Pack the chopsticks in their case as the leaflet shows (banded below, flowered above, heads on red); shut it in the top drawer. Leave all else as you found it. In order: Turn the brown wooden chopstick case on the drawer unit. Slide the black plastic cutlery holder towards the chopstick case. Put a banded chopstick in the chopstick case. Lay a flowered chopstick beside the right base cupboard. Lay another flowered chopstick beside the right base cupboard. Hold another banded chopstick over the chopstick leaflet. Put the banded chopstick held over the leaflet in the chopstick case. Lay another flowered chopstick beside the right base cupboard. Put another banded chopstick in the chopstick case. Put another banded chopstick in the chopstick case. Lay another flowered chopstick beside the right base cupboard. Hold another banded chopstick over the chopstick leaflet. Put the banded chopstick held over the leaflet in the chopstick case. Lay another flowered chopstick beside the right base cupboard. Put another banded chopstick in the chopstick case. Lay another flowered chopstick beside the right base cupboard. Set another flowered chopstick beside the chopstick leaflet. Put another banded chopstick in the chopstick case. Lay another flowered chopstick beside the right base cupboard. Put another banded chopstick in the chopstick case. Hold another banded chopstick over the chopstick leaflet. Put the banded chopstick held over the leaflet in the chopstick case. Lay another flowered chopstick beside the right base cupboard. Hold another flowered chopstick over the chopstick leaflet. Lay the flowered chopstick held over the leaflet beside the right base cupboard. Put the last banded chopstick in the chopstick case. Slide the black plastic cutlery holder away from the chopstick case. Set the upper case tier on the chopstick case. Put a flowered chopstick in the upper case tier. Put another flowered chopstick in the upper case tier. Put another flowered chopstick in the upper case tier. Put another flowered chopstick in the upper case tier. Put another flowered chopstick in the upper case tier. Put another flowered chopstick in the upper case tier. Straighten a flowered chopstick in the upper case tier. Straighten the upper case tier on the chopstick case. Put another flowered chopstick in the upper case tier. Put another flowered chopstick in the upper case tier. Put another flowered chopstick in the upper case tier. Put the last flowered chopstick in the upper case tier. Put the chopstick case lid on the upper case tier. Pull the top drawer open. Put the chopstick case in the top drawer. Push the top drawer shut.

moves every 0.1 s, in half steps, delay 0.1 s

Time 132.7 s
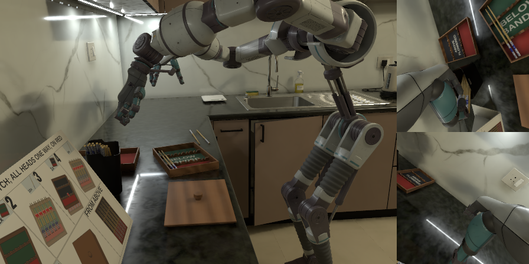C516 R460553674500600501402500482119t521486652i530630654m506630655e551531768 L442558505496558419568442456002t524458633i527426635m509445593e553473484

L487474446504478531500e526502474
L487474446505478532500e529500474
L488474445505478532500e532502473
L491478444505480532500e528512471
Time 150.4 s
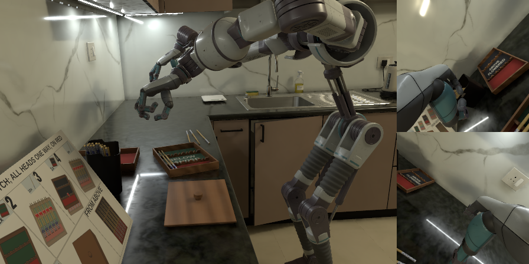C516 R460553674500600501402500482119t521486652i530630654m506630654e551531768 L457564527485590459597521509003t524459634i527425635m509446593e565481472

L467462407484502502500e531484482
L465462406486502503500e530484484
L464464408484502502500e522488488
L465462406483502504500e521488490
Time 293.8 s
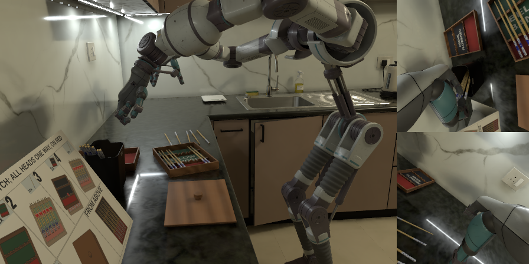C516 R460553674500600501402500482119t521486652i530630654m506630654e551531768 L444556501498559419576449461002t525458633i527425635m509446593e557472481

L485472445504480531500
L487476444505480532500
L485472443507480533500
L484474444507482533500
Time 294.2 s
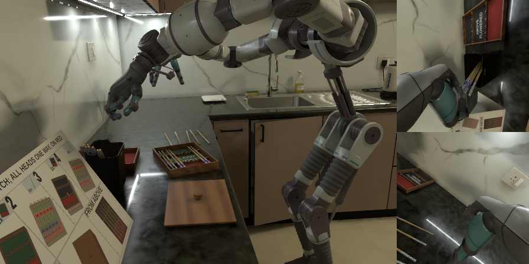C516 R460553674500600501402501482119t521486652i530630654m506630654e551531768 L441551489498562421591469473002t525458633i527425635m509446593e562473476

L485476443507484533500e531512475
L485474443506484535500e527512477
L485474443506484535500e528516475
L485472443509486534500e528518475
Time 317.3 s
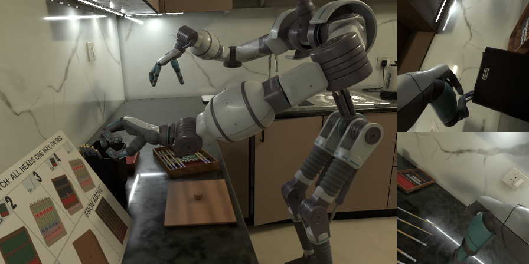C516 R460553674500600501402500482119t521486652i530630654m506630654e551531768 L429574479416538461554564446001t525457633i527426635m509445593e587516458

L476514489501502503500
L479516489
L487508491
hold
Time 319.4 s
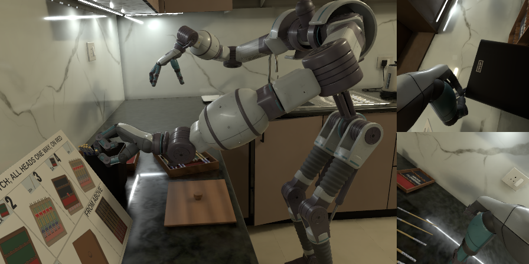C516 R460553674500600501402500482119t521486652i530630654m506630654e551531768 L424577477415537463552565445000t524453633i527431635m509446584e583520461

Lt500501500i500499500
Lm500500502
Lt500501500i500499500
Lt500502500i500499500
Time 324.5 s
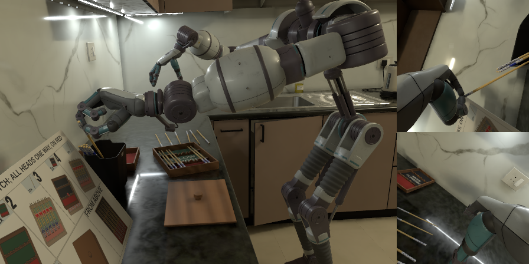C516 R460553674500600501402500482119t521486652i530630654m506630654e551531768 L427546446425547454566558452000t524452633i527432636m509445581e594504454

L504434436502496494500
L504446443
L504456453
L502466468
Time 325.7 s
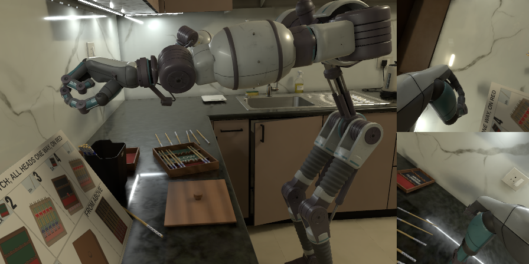C516 R460553674500600501402500482119t521486652i530630654m506630654e551531768 L428529429428550453569556454000t524451632i528434635m509445580e597500453

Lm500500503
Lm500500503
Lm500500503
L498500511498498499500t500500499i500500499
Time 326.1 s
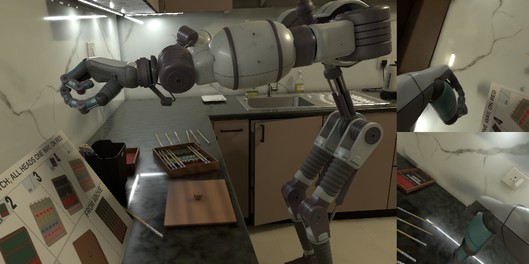C516 R460553674500600501402500482119t521486652i530630654m506630654e551531768 L428529429428550453569556454000t524451633i528434635m509445583e597500453

L497502519499496497500t500503500i499496500m500500503
L501502520500494496500t500506500i499492500
L504506517500492493500t500506501i499492500m500500503
L505506515500490493500m500500503
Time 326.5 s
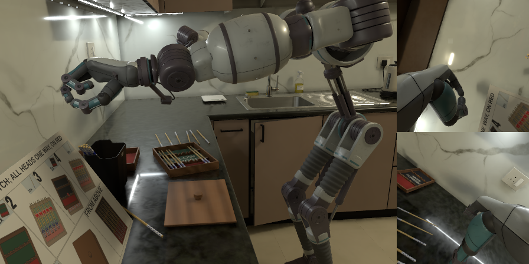C516 R460553674500600501402501482119t521486652i530630654m506630654e551531768 L428530432430551450571555456000t524455633i527429635m509445586e596493454

L503504514500490493500m499500506
L501506517500492493500t500501500
L501506524501490491500m500500503
L502510542501484487500m500500501e473428528
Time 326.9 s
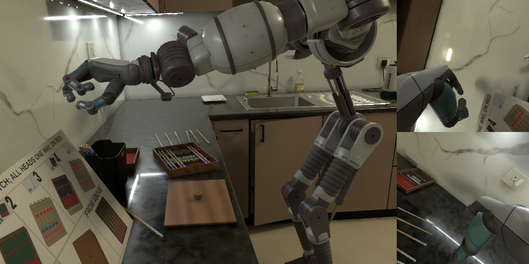C516 R460553674500600501402500482119t521486652i530630654m506630654e551531768 L429531435435554446576552461002t524458633i527425635m508445592e593481456

L503512554499478483500e462420537
L505516565499474480500e454426542
L506516568500470478500e451440542
L506516568501470477500e448452543
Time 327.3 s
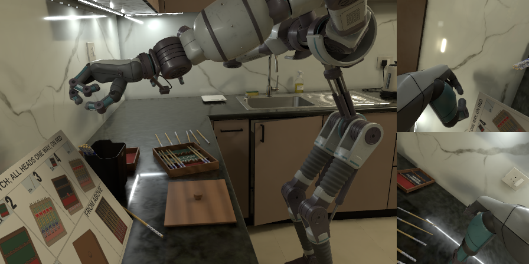C516 R460553674500600501402500482119t521486652i530630654m506630654e551531768 L430534446451560437586543473002t524458633i527425635m508446592e586468463

L505522565501472477500e445470541
L502516559500476481500e453486532
L503514550501480484500e461500523
L502510537499484487500e470506516
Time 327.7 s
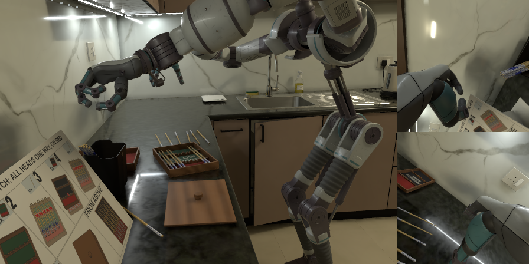C516 R460553674500600501402501482119t521486652i530630654m506630654e551531768 L432538458472566431595530490002t524458633i527425635m508446592e577462470

L501508524499488490500e475508513
L499502516e487506506
L499500509501496498500e497512498
hold
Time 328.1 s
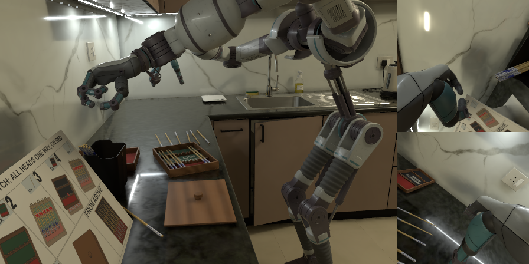C516 R460553674500600501402500482119t521486652i530630654m506630654e551531768 L433539462480567429597525497002t524458633i527425635m508446592e572463472

L500502500
hold
hold
L489520524501492491500e470518514
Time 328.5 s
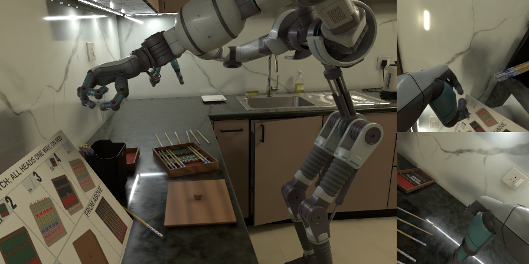C516 R460553674500600501402500482119t521486652i530630654m506630654e551531768 L433539463481568429597525498002t524458633i527425635m508446592e572464472

L478542545503484485500e443542525
L469558559504482479500e424556536
L467556555503482481500e427556539
L474546548504484483500e437542542
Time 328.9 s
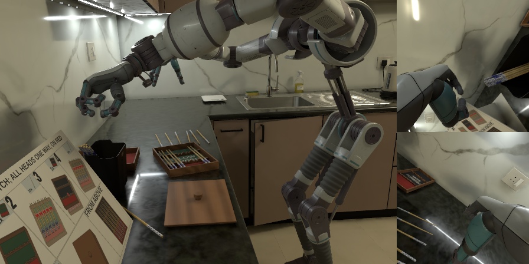C516 R460553674500600501402500482119t521486652i530630654m506630654e551531768 L429547471496571429599514508002t524458633i527425635m508446592e563471476

L485538538503486488500
L487516527503490492500
L494524520500494493500
L493514510500496496500
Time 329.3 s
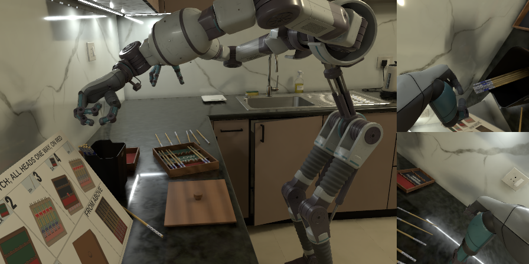C516 R460553674500600501402501482119t521486652i530630654m506630654e551530768 L426555479508572431598505517002t524458633i527425635m508446592e552477484

L494506506
hold
hold
hold
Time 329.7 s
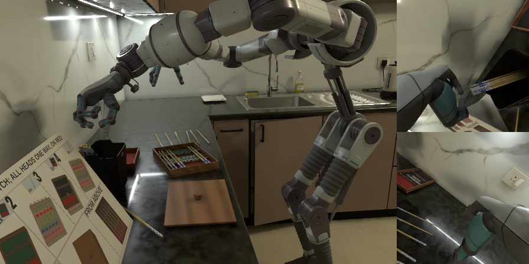C516 R460553674500600501402501482119t521486652i530630654m506630654e551530768 L426556480510572431598504518002t524458633i527425635m508446592e549479486

hold
L502508501499512509500t500499500i500501500e518514476
L503516502498524518500t500498499e544528450
L508520498498530522500t500499500e556538439
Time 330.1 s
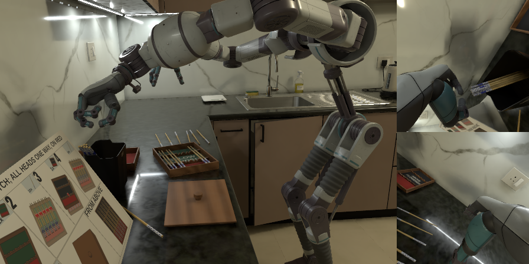C516 R460553674500600501402501482119t521486652i530630654m506630654e551531768 L425557480504572431599507513002t524458633i527425635m508446592e551479485

L508514498498532525500t500499500i500501500e558528444
L509520501498532525500t501497499i501503499m500500497
L506518502498532525500t500500501i500501500m500500501
L504522500498532522500m500500501
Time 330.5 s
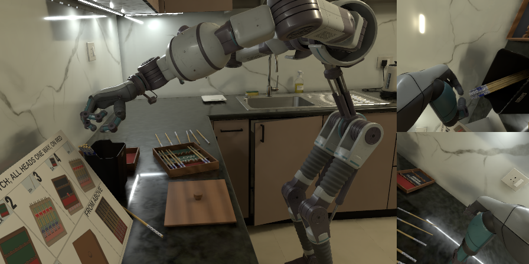C516 R460552674500600501402500482119t521486652i530630654m506630654e551530768 L426560480477569431597524492000t524456633i527427635m508446591e562485473

L506522499499532523500t500501501
L507522497499532523500
L507522497498532525500
L507522497498532525500e551554469
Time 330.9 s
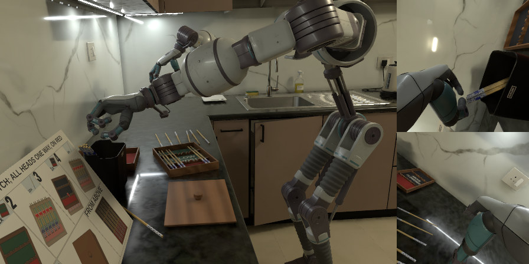C516 R460553674500600501402500482119t521486652i530630654m506630654e551531768 L425564481452563438588538471000t524456634i527427635m508446593e572494465

L504522498498534525500e548560474
L504520498498534525500e549568477
L505522496498532525500
L505524496498530522500
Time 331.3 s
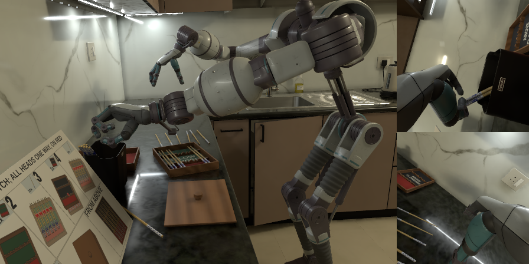C516 R460553674500600501402500482119t521486652i530630654m506630654e551531768 L425567482430552451571551452000t524456634i527427635m508446593e581506460

L502518497499528521500e537582495
L502516494500526519500e529578500
L501520491498522518500
L494522494497520515500
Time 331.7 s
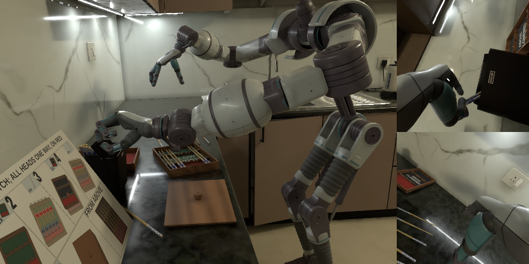C516 R460553674500600501402500482119t521486652i530630654m506630654e551531768 L425570481416541465554559440000t524456634i527427635m508446593e589521458

L484518495499512509500
L479516491
L476514489
L479512491
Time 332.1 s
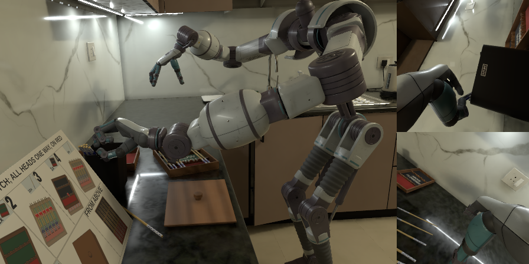C516 R460553674500600501402500482119t521486652i530630654m506630654e551531768 L422574480412536470546562436000t524456634i527427635m508446593e587526460

L489506495
L498502496500500500500
hold
hold
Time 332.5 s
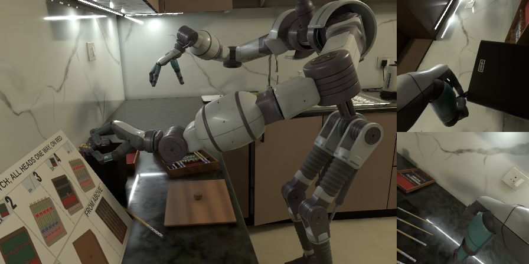C516 R460553674500600501402500482119t521486652i530630654m506630654e551531768 L419575479411536471546562436000t524456634i527427635m508446593e584526462

hold
Lt500498500i500501500
Lt500495500i501505501
Li501505500
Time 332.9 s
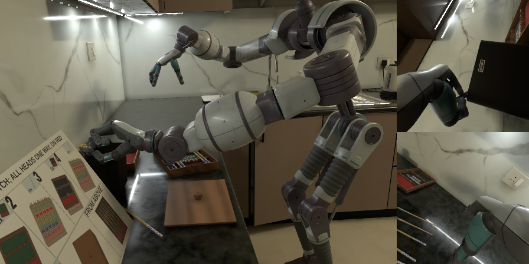C516 R460553674500600501402500482119t521486652i530630654m506630654e551531768 L419575479411536471546562436000t524456634i527427635m508446593e584526462

Lt500495500i501505500
Lt500501499i500501499
Lt500499499i500502499m500500499
Lt500498498i500504498m500501496
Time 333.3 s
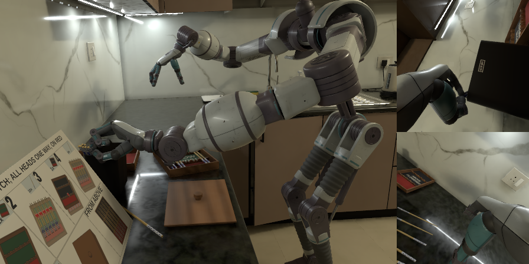C516 R460553674500600501402500482119t521486652i530630654m506630654e551531768 L419575479411536471546562436000t524453634i528431636m508446593e584526462

hold
Lt500496498m500500496
Lm500500496
L500494493m500500496
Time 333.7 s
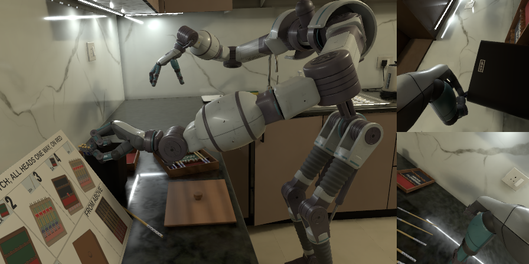C516 R460553674500600501402500482119t521486652i530630654m506630654e551531768 L419575479411536471546562436000t524453633i527432636m508446588e584526462

L500486486m500500496
L500480481
L501478479m500500497
L501468469501498498500
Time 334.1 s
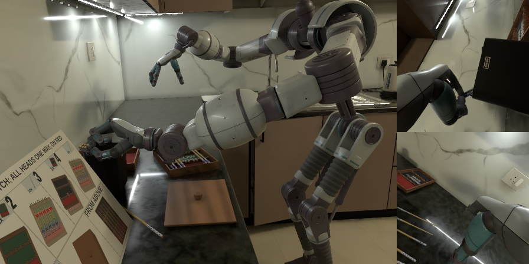C516 R460553674500600501402500482119t521486652i530630654m506630654e551531768 L420572476411536471546562436000t524453633i527432636m509446584e584525461

L497456460500496496500m500499497
L497448453499494494500
L497446450500492493500
L497450453500494493500
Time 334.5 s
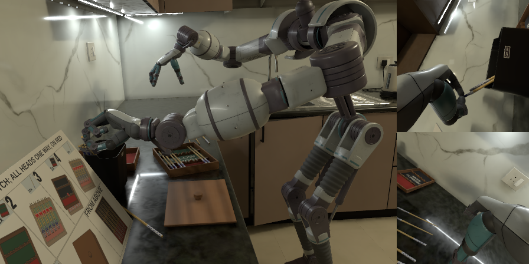C516 R460553674500600501402500482119t521486652i530630654m506630654e551531768 L419563468413538468550560438000t524453633i527432636m509445581e586521459

L498458463499496494500
L499470473499496497500
L498480482499496497500
L499488487
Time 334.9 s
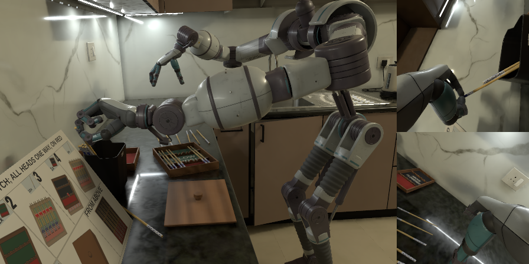C516 R460553674500600501402500482119t521486652i530630654m506630654e551531768 L419555461416541465554558439000t524453633i527432636m509445581e588517458

L500492493
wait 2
L500500500
hold
L499496497
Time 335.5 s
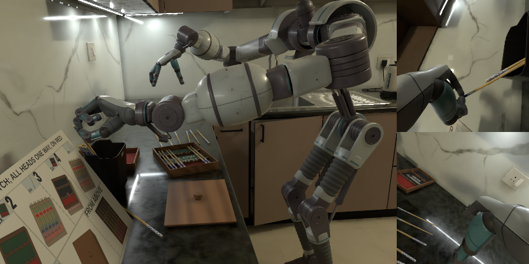C516 R460553674500600501402500482119t521486652i530630654m506630654e551531768 L419554459417542464555558440000t524453633i527432636m509445581e589516458

L498474477500496496500
L497446453500492493500
L496428440501492491500e503460495
L495428437499492490500e495454497
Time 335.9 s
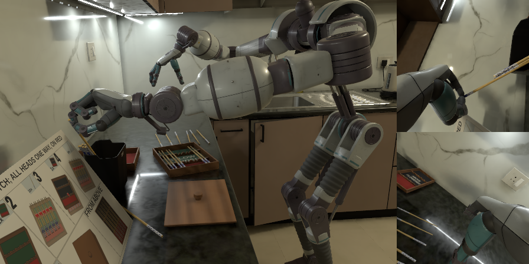C516 R460553674500600501402500482119t521486652i530630654m506630654e551531768 L418547453419544461559556442000t524452633i527432636m509445581e589514457

L494430439e491444499
L495436445500496496500
L495440449
L497450457
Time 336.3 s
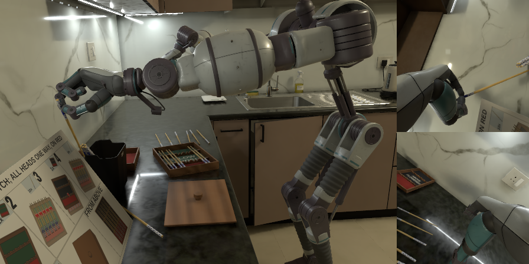C516 R460553674500600501402500482119t521486652i530630654m506630654e551531768 L418533441422547459563554444000t524452633i527432636m509445581e588502457

L498462466e486438510
L499474476e489452510
L499482483e490464508
L499492490499498497500e494476506
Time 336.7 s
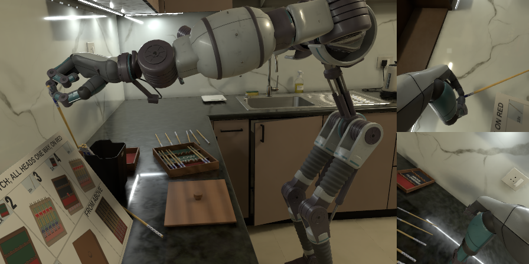C516 R460553674500600501402500482119t521486652i530630654m506630654e551531768 L417525434422548459563554444000t524452633i527432636m509445581e585489459

L499494494e495484504
L498496499
hold
hold
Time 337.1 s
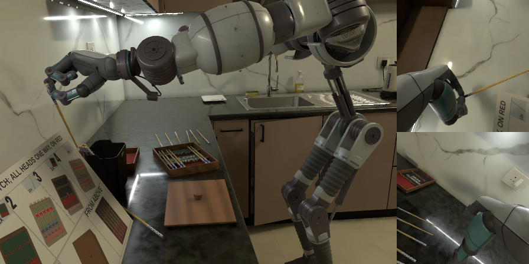C516 R460553674500600501402500482119t521486652i530630654m506630654e551531768 L417524433423548458564553444000t524452633i527432636m509445581e584485460

L523490527513504506500
L546480554527508510500
L561478568536508511500
L561482571536508511500
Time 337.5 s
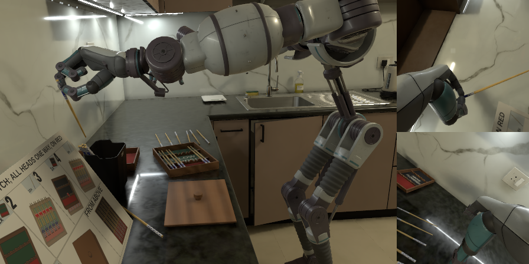C516 R459553674500600501402501482119t521486652i530630654m506630654e551531768 L423522440420549466560562449000t524452633i527432636m509445581e590487457

L559492571534504510500
L554498571533502507500
L551504569532500506500
L549502565530498505500
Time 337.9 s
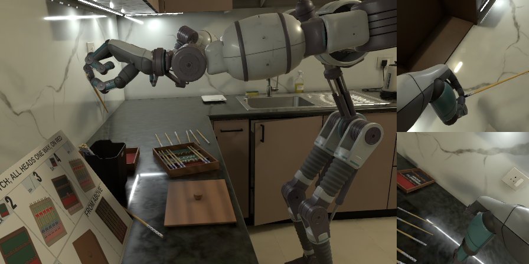C516 R460553674500600501402500482119t521486652i530630654m506630654e551531768 L434521455417551480555576465000t524452633i527432636m509445581e605495451

L549508565528496501500
L553512570530494498500
L556524575534490496500
L558532576533488493500
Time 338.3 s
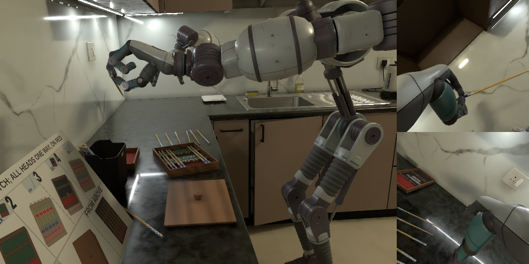C516 R460553674500600501402500482119t521486652i530630654m506630654e551531768 L445523469417554488556582484000t524452633i527432636m509445581e614495449

L557538577531486489500
L556542575530486484500e518488498
L555546574529486481500t501498499e510486499
L551548571526486479500e502498501
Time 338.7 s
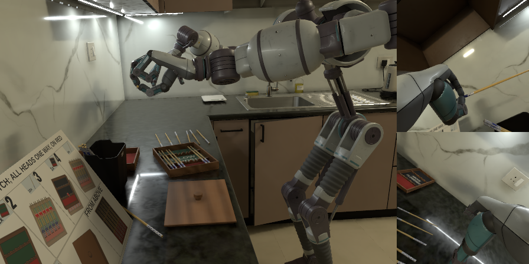C516 R460553674500600501402500482119t521486652i530630654m506630654e551531768 L458531485423563493563577508000t524452633i527432636m509445581e620494448

L550554570524486475500e494506501
L547558567521486471500e490502501
L544556564520488470500e479488503
L542560563518490469500
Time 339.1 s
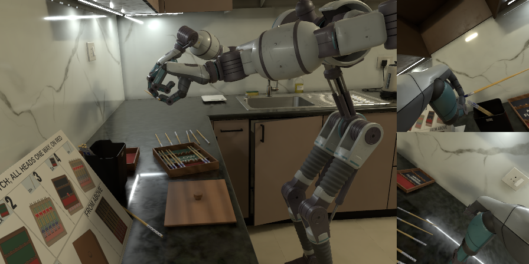C516 R460553674500600501402500482119t521486652i530630654m506630654e551531768 L469543499436577497573562527000t524452633i527432636m509445581e620494448

L541562562516490468500
L538564558515492467500
L538568556515494467500
L537570553514496464500e461502508
